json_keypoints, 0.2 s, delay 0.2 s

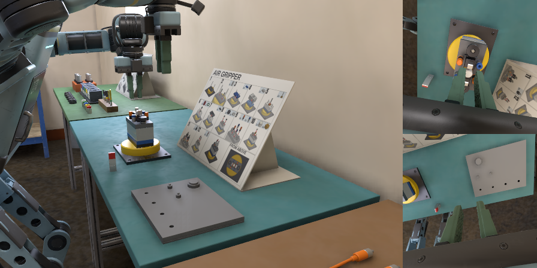R 442 -365 306, 0 1 -100, 16 -99 -1, 23. L 403 -42 193, 1 1 -100, 99 16 1, 15. Base. Camera 300 -1175 381, 26 92 -28, 96 -28 -1
{"right": {"points": [441.6, -365.7, 425.6, 438.6, -343.4, 305.8, 445.5, -385.9, 305.4]}, "left": {"points": [402.2, -43.1, 313.4, 420.2, -39.4, 193.6, 385.5, -45.0, 193.3]}, "base": [0.0, 0.0, 0.000]}

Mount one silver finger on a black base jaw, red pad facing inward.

{"right": {"points": [441.3, -365.7, 425.9, 438.4, -343.5, 306.0, 445.2, -386.0, 305.7]}, "left": {"points": [402.2, -43.1, 313.4, 420.2, -39.5, 193.5, 385.5, -45.1, 193.3]}, "base": [-2.9, -1.6, -0.113]}
